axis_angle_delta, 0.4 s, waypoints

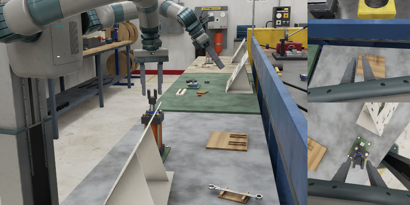R 421 123 267, 0 -1 -100, -86 -51 0, 52. L 630 442 333, 54 20 -82, 34 -94 0, 20. Base. Camera 937 -1200 561, -35 91 -23, 94 35 -3

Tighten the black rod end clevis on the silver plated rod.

right position: 0.0 0.0 0.0; rotation: 0.00 0.00 1.00 33.2
left position: 0.0 0.0 0.0
base: 0.0 0.0 0.0
